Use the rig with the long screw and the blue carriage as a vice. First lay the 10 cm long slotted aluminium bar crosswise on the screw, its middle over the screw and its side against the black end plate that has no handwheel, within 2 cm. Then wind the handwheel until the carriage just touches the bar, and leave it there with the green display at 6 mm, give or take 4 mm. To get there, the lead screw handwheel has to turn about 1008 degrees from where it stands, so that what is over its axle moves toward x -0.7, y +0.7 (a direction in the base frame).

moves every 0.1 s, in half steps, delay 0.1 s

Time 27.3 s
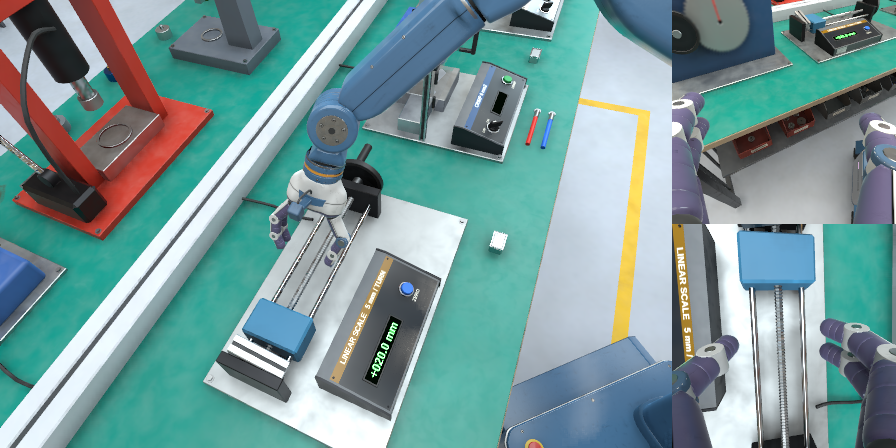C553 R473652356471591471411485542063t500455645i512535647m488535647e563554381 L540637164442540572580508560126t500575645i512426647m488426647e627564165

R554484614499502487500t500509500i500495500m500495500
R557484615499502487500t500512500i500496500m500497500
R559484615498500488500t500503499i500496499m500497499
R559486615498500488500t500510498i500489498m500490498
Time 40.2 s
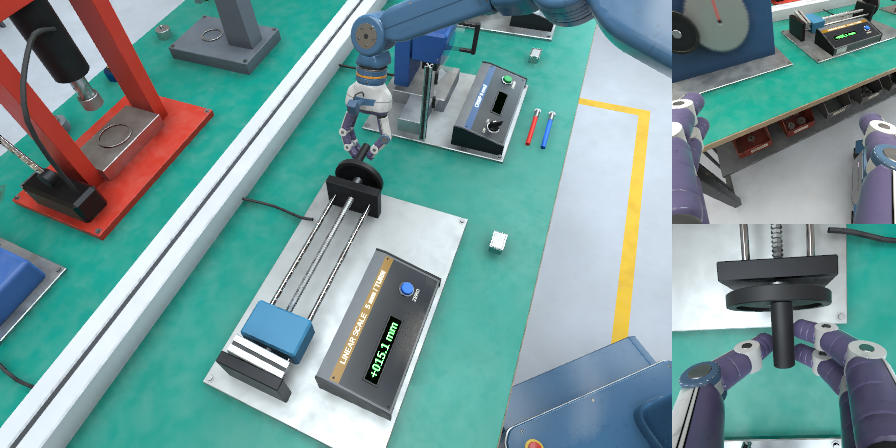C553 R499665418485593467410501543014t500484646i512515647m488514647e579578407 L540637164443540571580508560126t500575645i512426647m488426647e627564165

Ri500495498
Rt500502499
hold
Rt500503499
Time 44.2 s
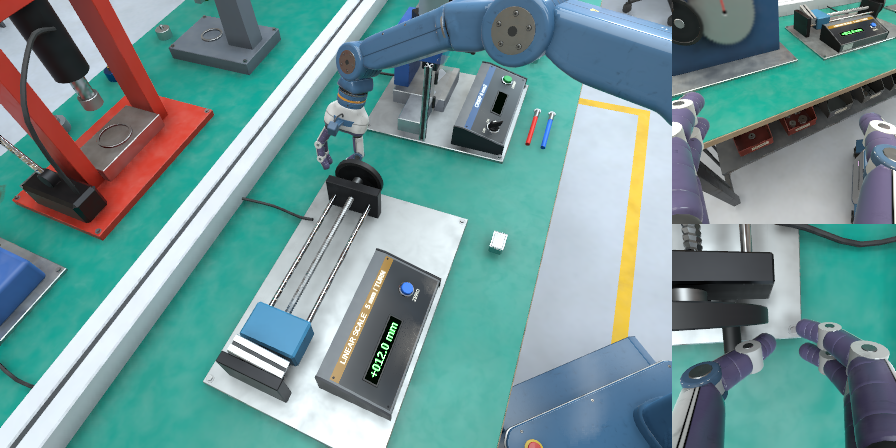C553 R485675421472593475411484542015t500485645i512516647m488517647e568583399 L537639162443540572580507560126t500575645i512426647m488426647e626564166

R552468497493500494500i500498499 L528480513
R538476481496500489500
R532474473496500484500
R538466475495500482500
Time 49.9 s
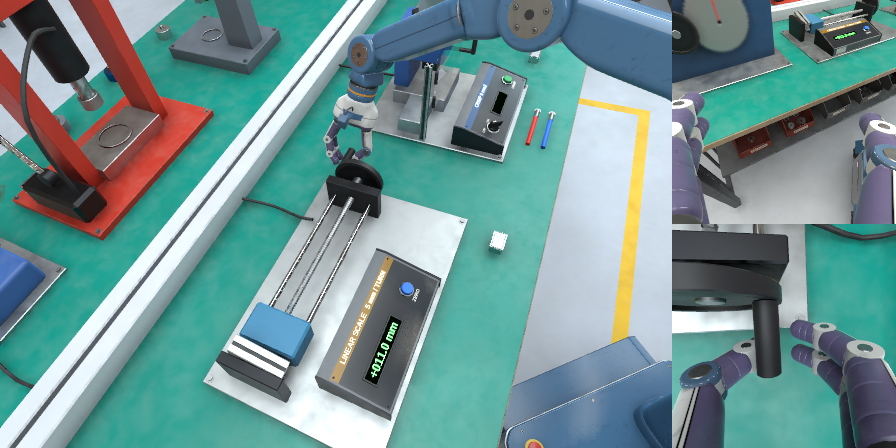C553 R488675423470592474411483543014t500482647i512513647m488513646e569583399 L541637164443540571580508560126t500575645i512426647m488426647e628563165

R539474485496502489500t500506498
R546472485495502487500
R551464483494500485500t500501499
R555456481494500483500t500498500
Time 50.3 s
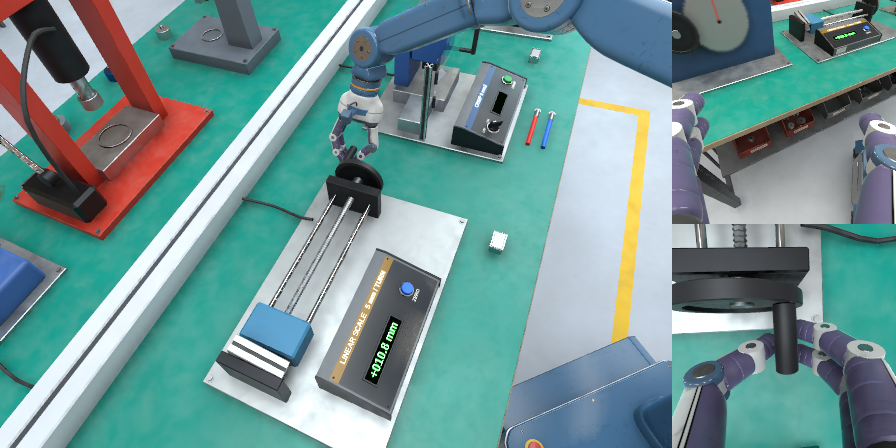C553 R492671420477593471410491543009t500488645i512515647m488513646e573580403 L540637164443540572580508560126t500575645i512426647m488426647e627563165

R553452482492500484500t500497501i500498499
R550452485491500482500
R547462484491500482500i500497498
R547478482494500483500i500496498
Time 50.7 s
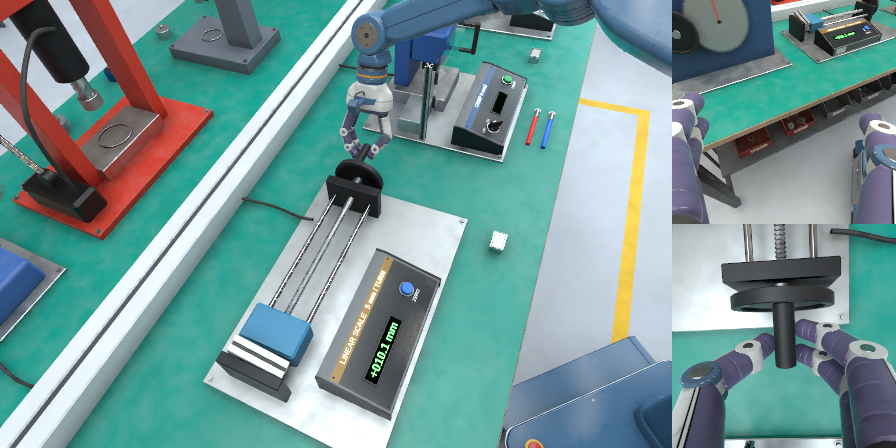C553 R501663417489593465410506543015t500484646i512516647m488516647e579578407 L540637164443540572580508560126t500575645i512426647m488426647e627563165

R550494481494500483500i500499500
R553504482492500486500m500497499
R551514483493500488500
R546518485496500491500m500496499
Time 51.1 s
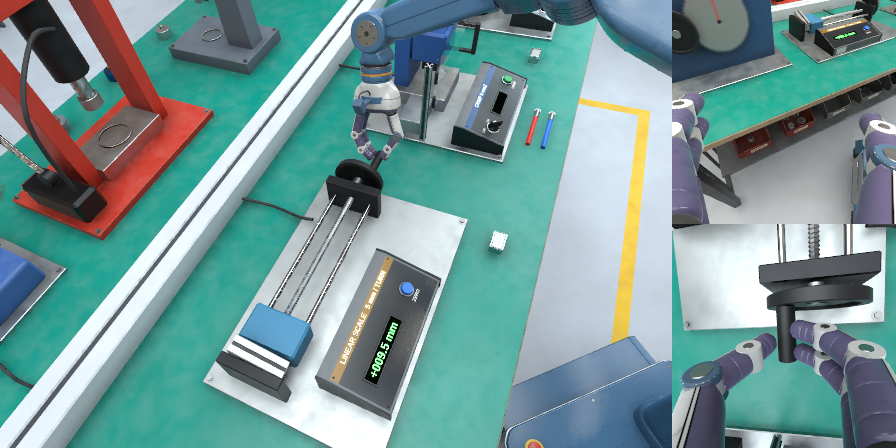C553 R508664413500592460411518542013t500485646i512514646m488516647e580579408 L540637164443540571580508560126t500575645i512426647m488426647e628563165

R538524488498500494500
R529528493
R513526499m500497499
R498522507503502503500
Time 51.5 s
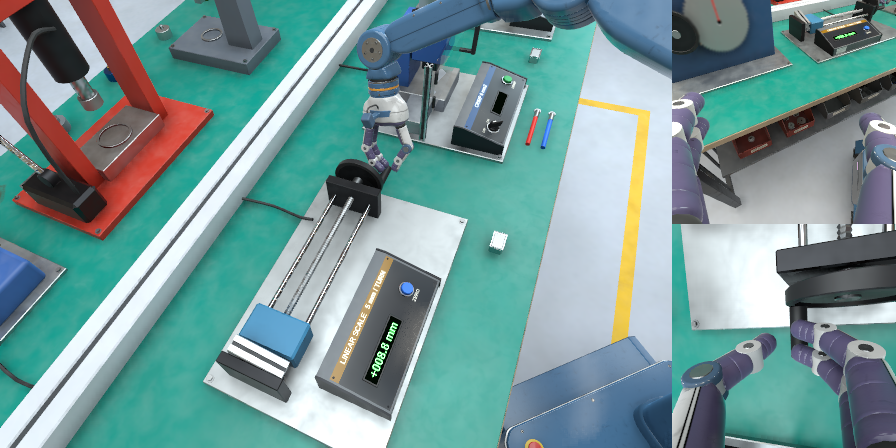C553 R512672411503591459412522542011t500485646i512514647m488512646e577580406 L541637164443540571580508560126t500575645i512426647m488426647e628563165

R486524509505502509500
R482524509507500512500m500502500
R486520509507500512500m500503501
R493512509504502511500m500504501
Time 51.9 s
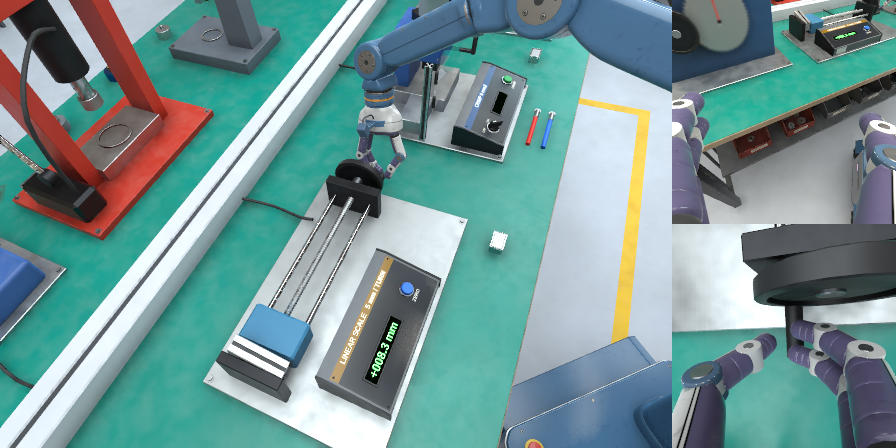C553 R506679414498592462411516542010t500485646i512514647m488511645e570583400 L540637164443540571580508560126t500575645i512426647m488426647e628563165

R500504506503502507500
Rm500504502
Rm500505502
hold
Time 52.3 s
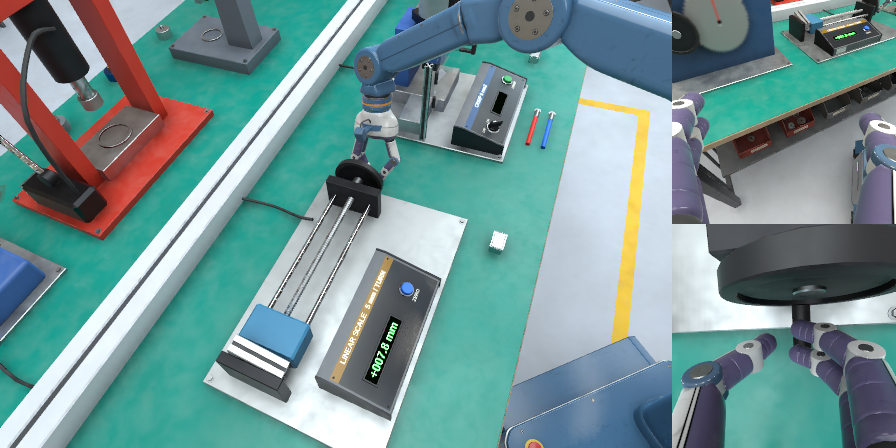C553 R504681415494593463410511543011t500485646i512514647m488511645e569584400 L541637164443540571580508560126t500575645i512426647m488426647e628563165

Rm500505502
Rm500505502
Rm500506503
hold
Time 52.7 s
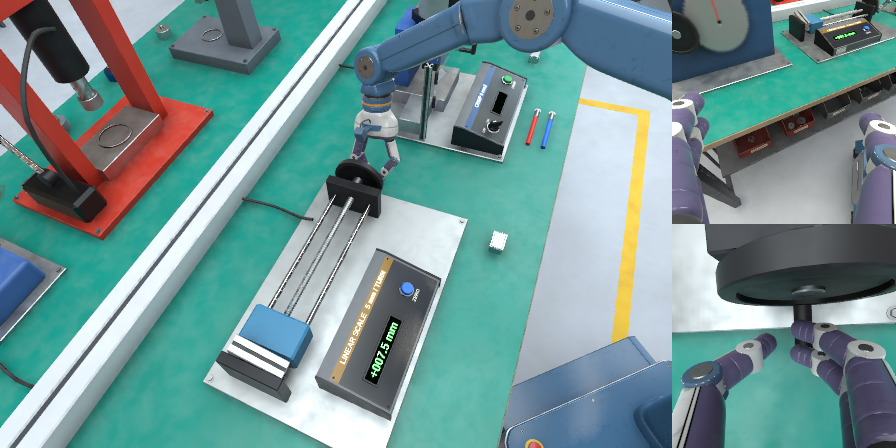C553 R504681415494593463410511543011t500485646i512514647m488513646e569584400 L541637164443540572580508560126t500575645i512426647m488426647e627563165

hold
Rm500505502
hold
R512490498t500489500i500512500m500518501
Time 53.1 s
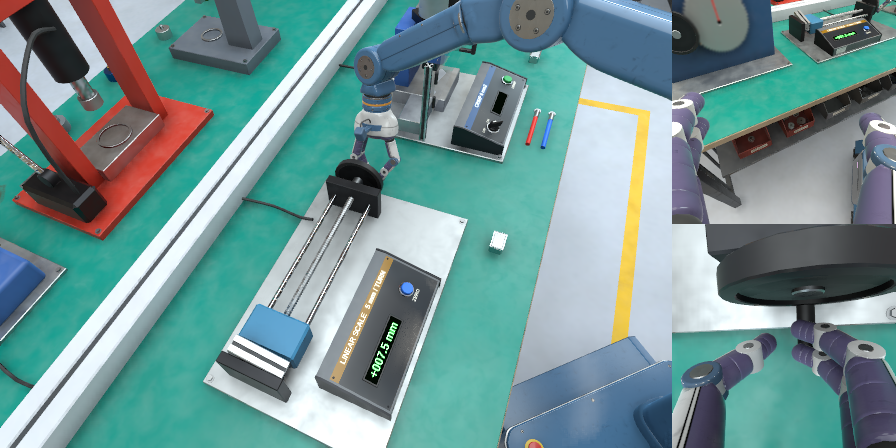C553 R504681415494593463410511543012t500485646i512514647m488514647e569584400 L541637164443540572580508560126t500575645i512426647m488426647e627563165

R512486498t500487500i500513500m500522501
R508484499501500502500m500522500 L506496500
R501486502501500504500m500516499
R496492506504500505500
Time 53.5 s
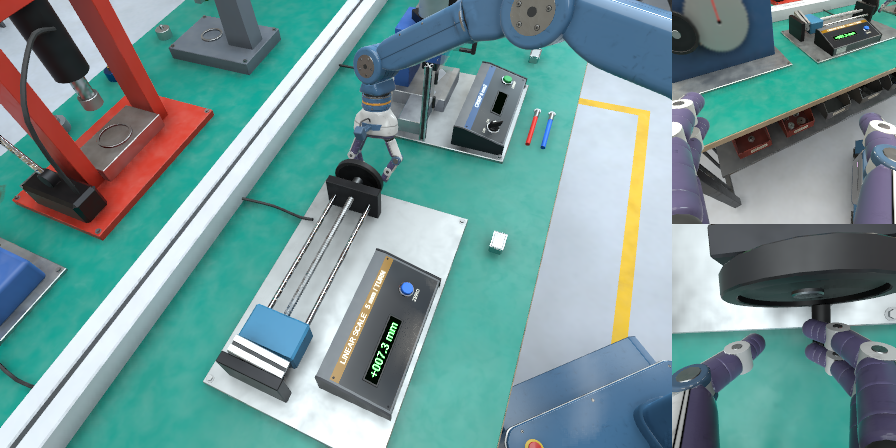C553 R504680415493593463410510543037t500473646i512526647m488529647e569584400 L541637164443540572580508560126t500575645i512426647m488426647e628563165

R496500506505502507500
R498510505505502507500m500510501
R502520506503500507500m500512503
R502528506503500507500m500516505
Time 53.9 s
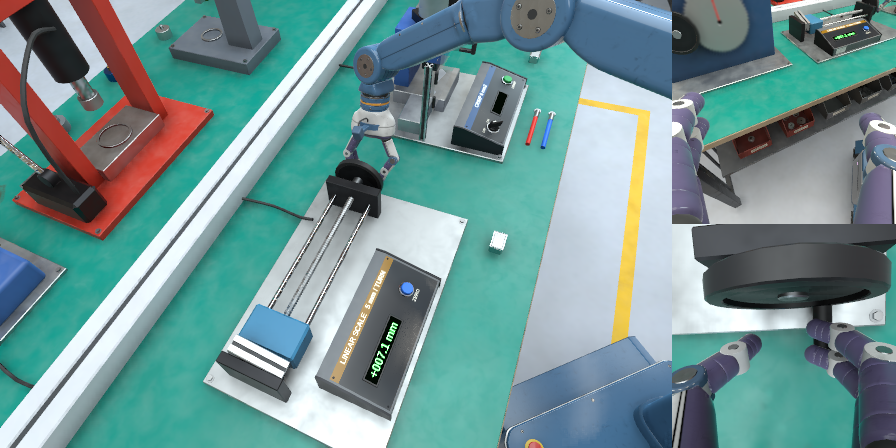C553 R501681416488593466410504543035t500472646i512527647m488521642e569585399 L541637163442540572580508560126t500575645i512426647m488426647e628563165

R500532506504502505500
R495532510504502505500i500505501m500526508
R486530514502502506500i500509503m500532510
R481528518502502506500i500513504m500538511
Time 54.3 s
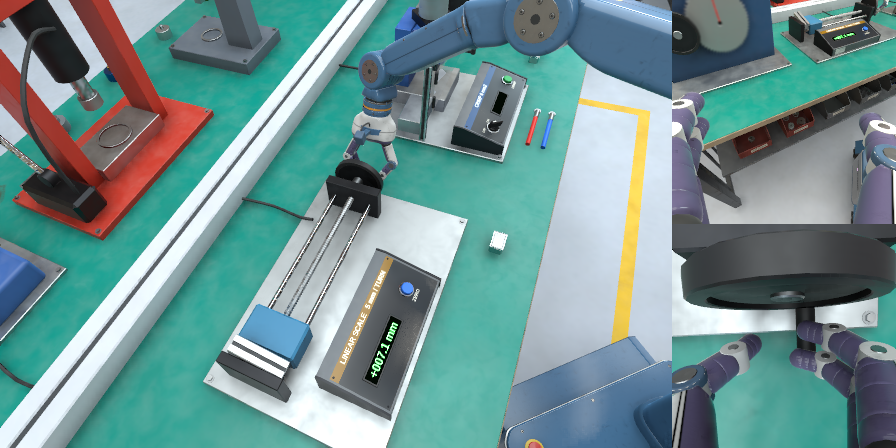C553 R499683416481593469410496543024t500472646i512517643m488509638e568586399 L542637163442539572580508560126t500575645i512426647m488426647e627563165

R480528520504502505500i500517505m500544512
R480528520505502507500i500521506m500551512
R479528523505502507500i500526507m500556512
R475526524503502507500i500530508m500560512
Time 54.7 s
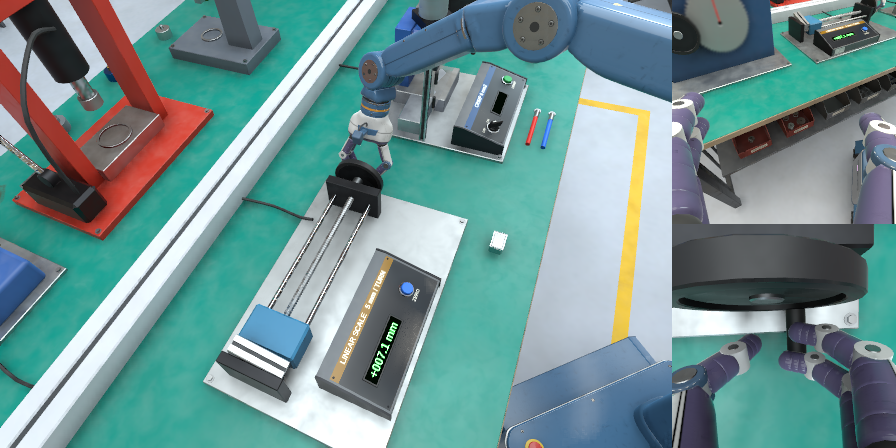C553 R496683418475593472410489543017t500472646i512511641m488502635e567587398 L543637162442539572580508560126t500575645i512426647m488426647e627564166

R494516511499500498500t500503500 L484500515
R493518509i500533509m500562511
Ri500532507m500561507
Ri500532506m500559505
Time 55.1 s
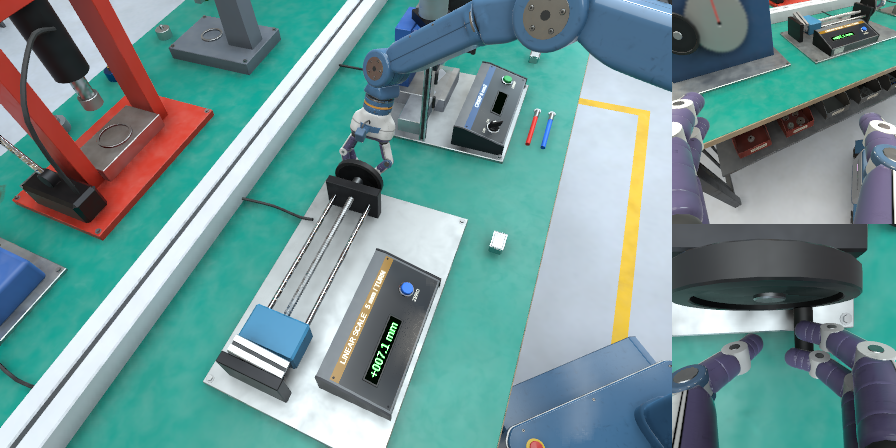C553 R497681418475592471410488542021t500474646i512518644m488508640e567586398 L544636163442539571580509560126t500575645i512426647m488426647e624566166

Ri500532505m500559504
hold
Ri500528503m500553502
R470532511
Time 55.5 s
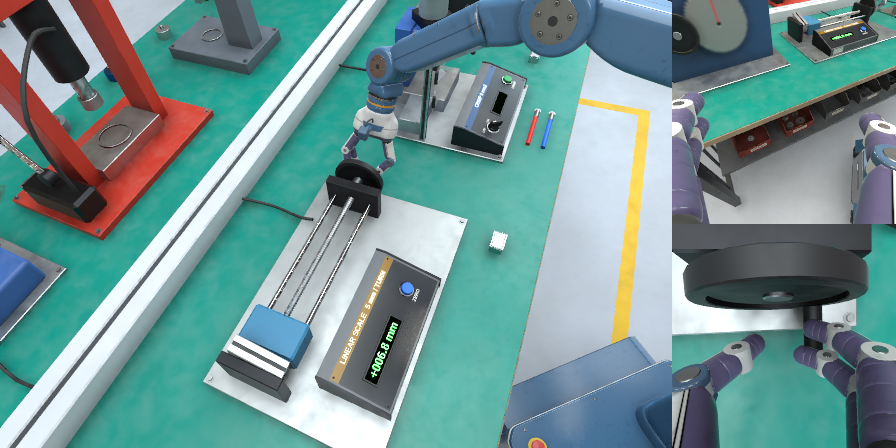C553 R499680417474592471410488542029t500475646i512525647m488517644e564587395 L545636163442539571579509560126t500575645i512426647m488426647e620569168

Ri500525503
R466534511i500522502
R466532511i500521502
R468530510i500520503
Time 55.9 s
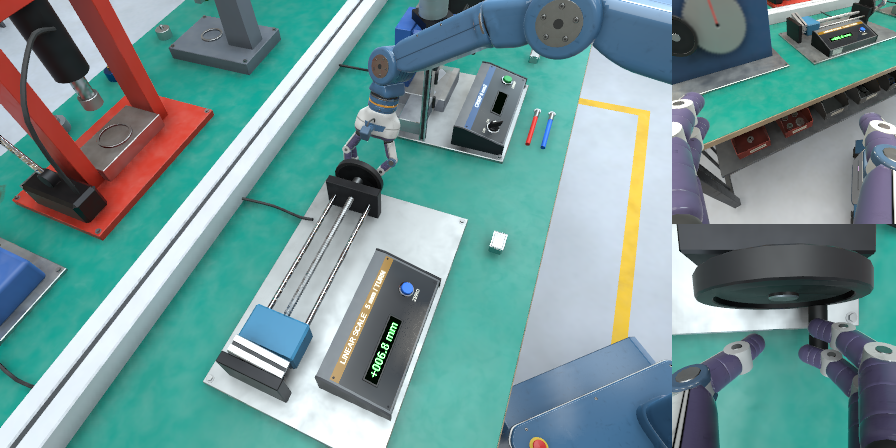C553 R499680417474592472410488543032t500475646i512528647m488520645e564587394 L544636164442539572580508560126t500575645i512426647m488426647e617572169

R469530510i500519503
R472528511i500518503 L478504498
hold
R471528509i500516503
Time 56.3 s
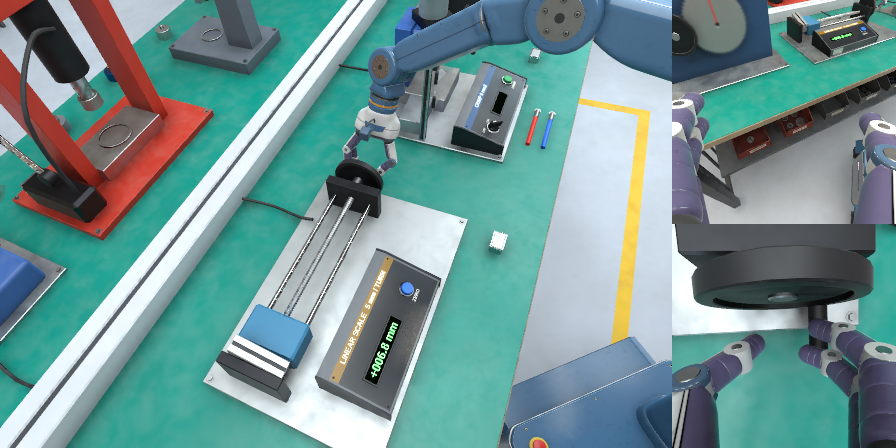C553 R499680417474592472411488543032t500475646i512528647m488520645e564586395 L543636164442539572580509560126t500575645i512426647m488426647e617572169

Ri500515503
Ri500514503
R472526511i500513503
L480506497
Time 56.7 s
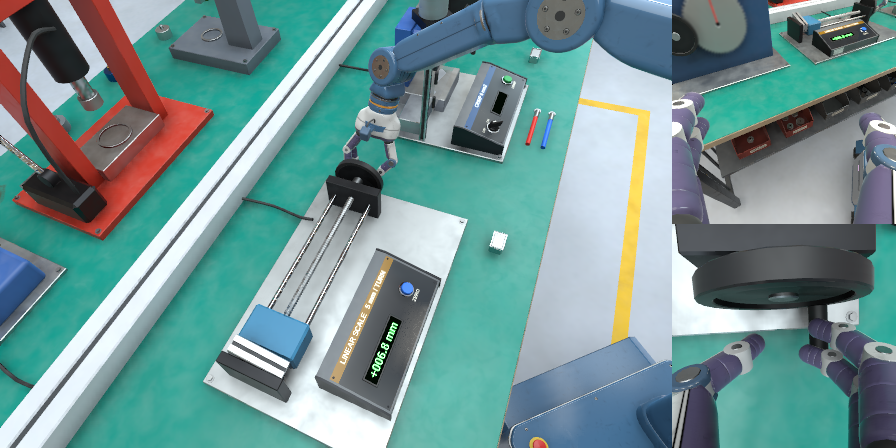C553 R500680417474593472411488543032t500475646i512528647m488520645e564586395 L543636164442539571580509560126t500575645i512426647m488426647e617572169

Ri500512502
Ri500511502
Ri500510502
Ri500509502
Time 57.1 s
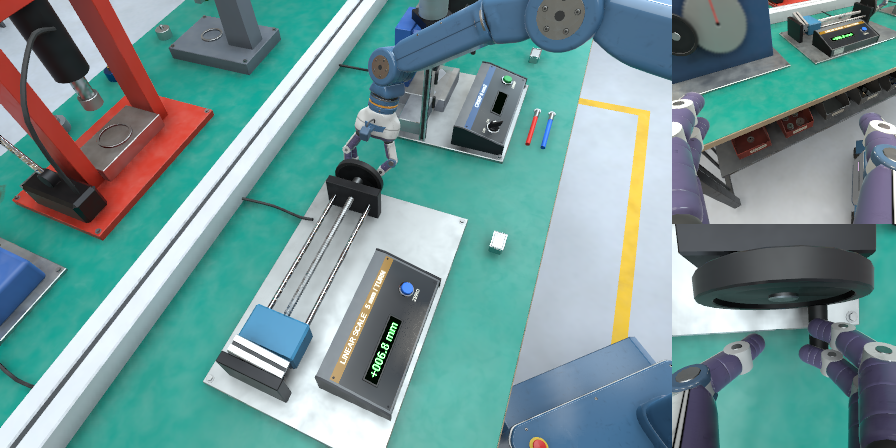C553 R499680417474593472411488543032t500475646i512528647m488520645e564586395 L543636164442539571580509560126t500575645i512426647m488426647e617572169

Ri500508502
R474526510i500507502
Ri500506502
hold
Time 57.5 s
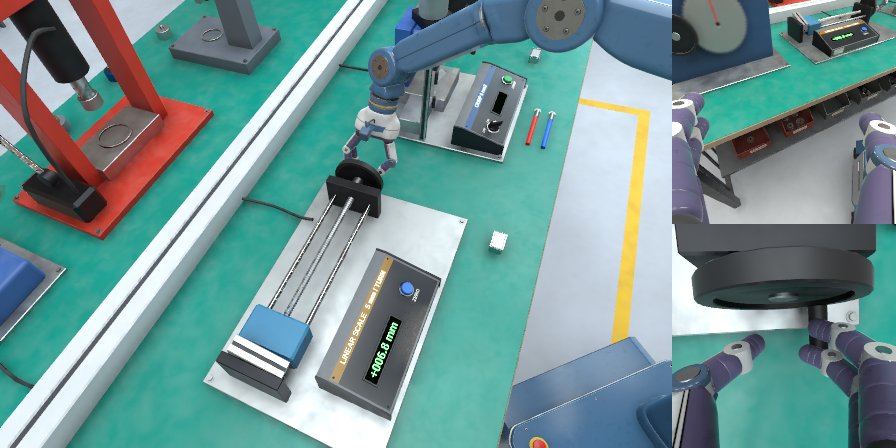C553 R499680417474593473411488543032t500475646i512528647m488520645e564586395 L543636164442539571580509560126t500575645i512426647m488426647e617572169

R476524509i500505502
R476524509499498498500i500504502
hold
R476522509i500503501
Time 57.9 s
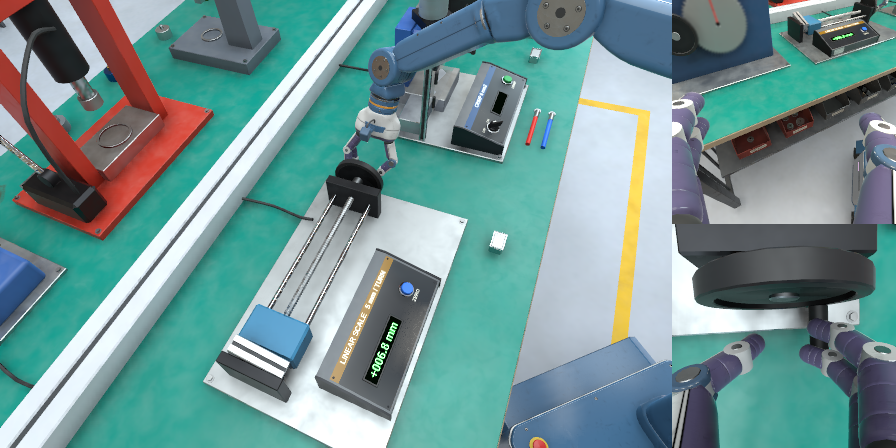C553 R500680417474593473411488543032t500475646i512527648m488520645e565585396 L543636165442539571580509560126t500575645i512426647m488426647e617572169

Ri500502501
R476522509
R478522509i500501500
Ri500500499
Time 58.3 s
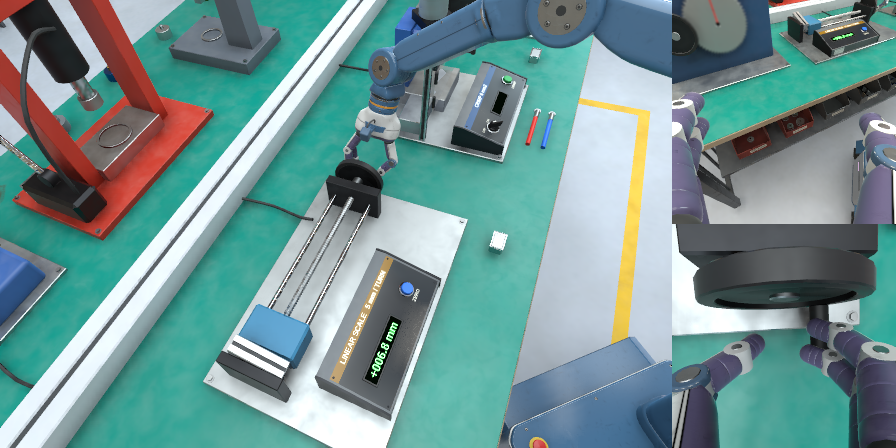C553 R500680417474593473411488543032t500475646i512527648m488521645e565585396 L543636165442539571580509560126t500575645i512426647m488426647e617572169

R478520509
Ri500498499
Ri500497499
R479520508m500545501
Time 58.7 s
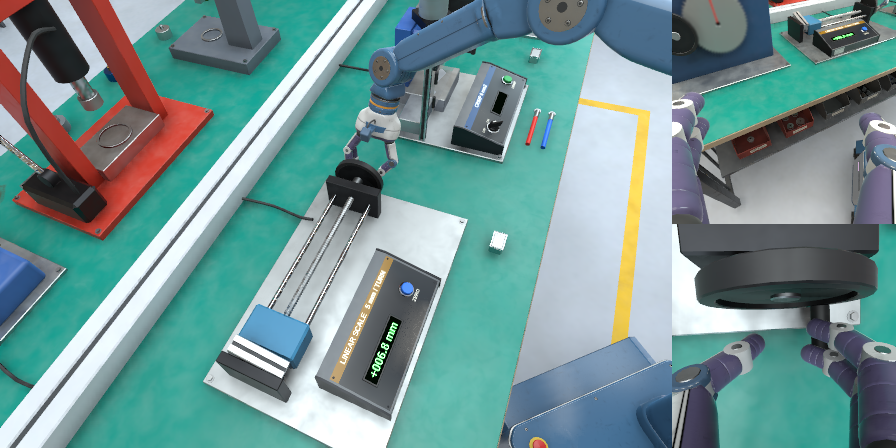C553 R500680417474593473411488543032t500475646i512526647m488522645e566584396 L543637164442540571580508560126t500575645i512426647m488426647e617572169

R479518508
hold
Ri500499500m500544501 L486504497
hold
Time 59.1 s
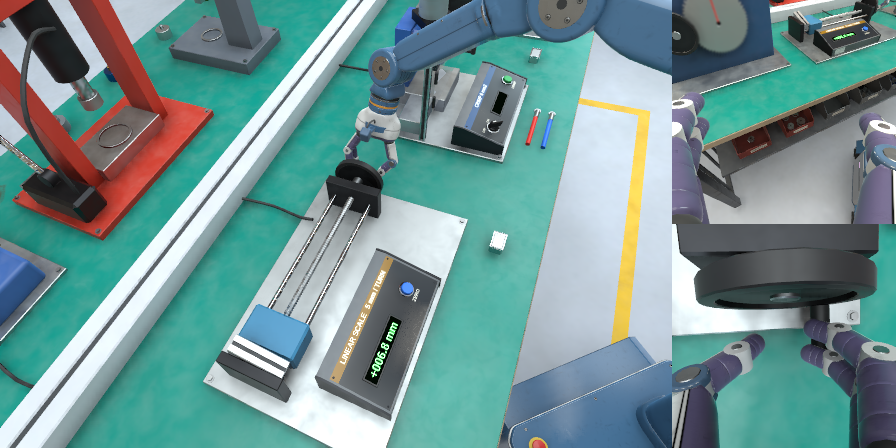C553 R500680417475593473411488543031t500475646i512524647m488522645e567584397 L542637164442540571580508560126t500575645i512426647m488426647e618571169

hold
hold
hold
Rm500545502
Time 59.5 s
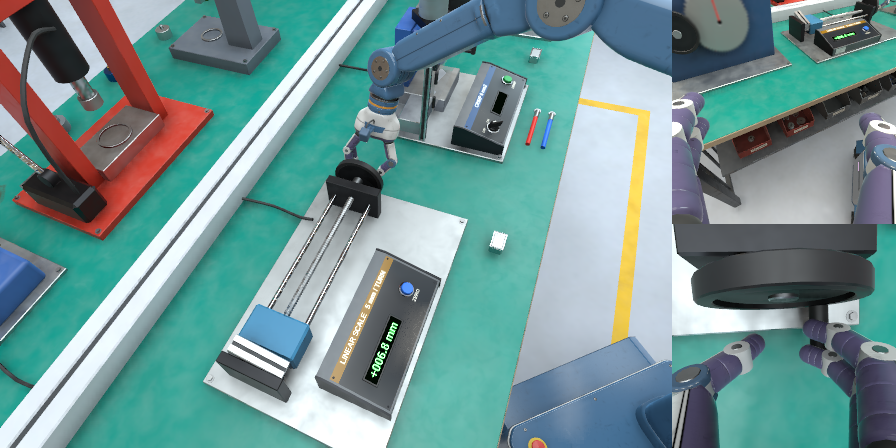C553 R499680417475593474411488543030t500475646i512524647m488520644e568583399 L542637163442540571580508560126t500575645i512426647m488426647e619570168

Rm500546502
R487516505
R489516504
R491514505
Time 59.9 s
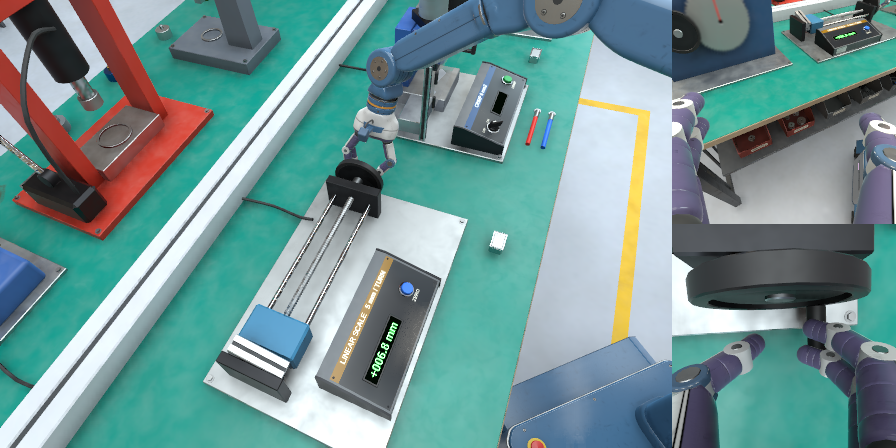C553 R499680417475593474411488543029t500475646i512524647m488518644e569583400 L542637163442540571579508560126t500575645i512426647m488426647e621568167

R493514505
R495512504m500549503
R497510503m500550503
R500508504
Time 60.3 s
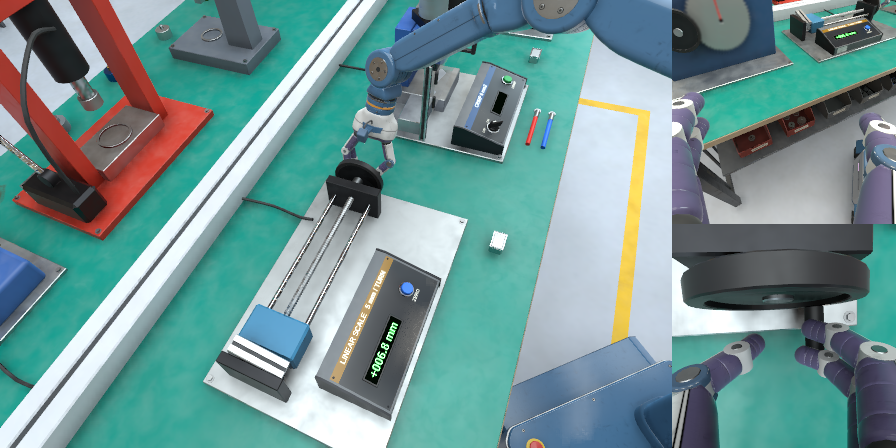C553 R498680417475593474411488543027t500475646i512522646m488516643e573582403 L541638163442540571580508560126t500575645i512426647m488426647e624566167

Ri500503501m500552503
R504506505
R508504505i500505502m500553503
Ri500506502
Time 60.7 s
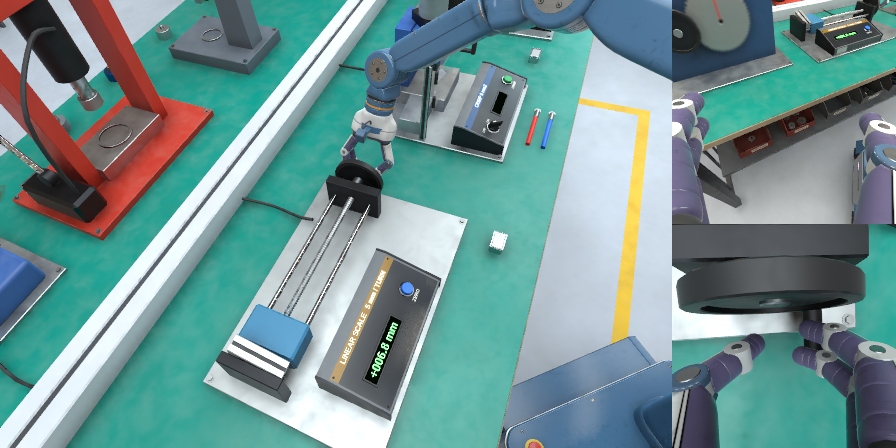C553 R498680416474592472411488545026t500475646i512521646m488515642e576582405 L541637163442539572580508560126t500575645i512426647m488426647e626564166

R510504509
R510502509i500505501m500552502
R509502507i500505501
R510502509
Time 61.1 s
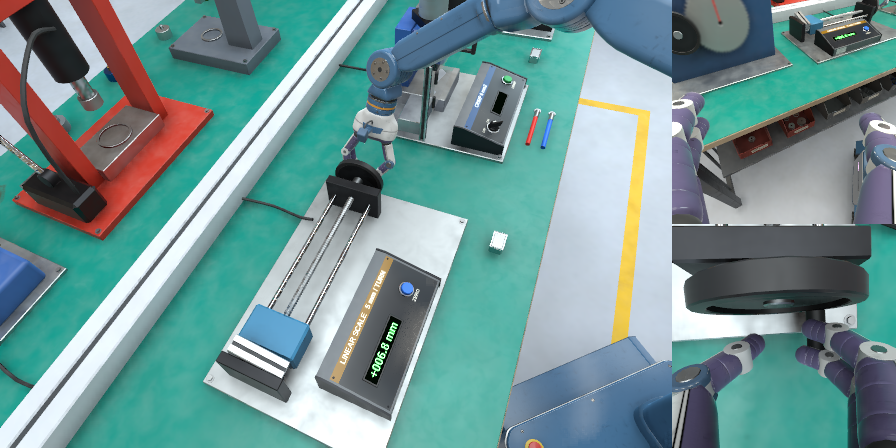C553 R498680416474592472411488544029t500475646i512523647m488518643e578582406 L541637163442539572580508560126t500575645i512426647m488426647e627564166

R510502509
R510502509
R512500508
hold
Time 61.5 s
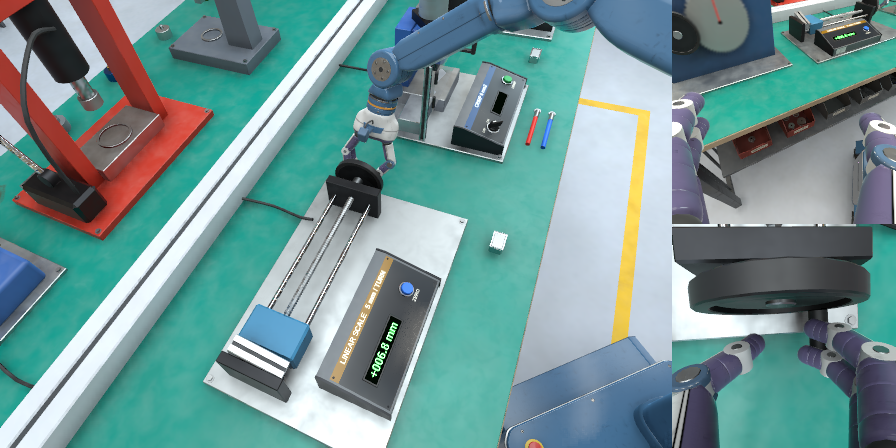C553 R499680416474592472411488544030t500475646i512525647m488519644e579582407 L541637163442539572580508560126t500575645i512426647m488426647e627564166

R512500508
R512498508i500501500m500547501
hold
Ri500498500
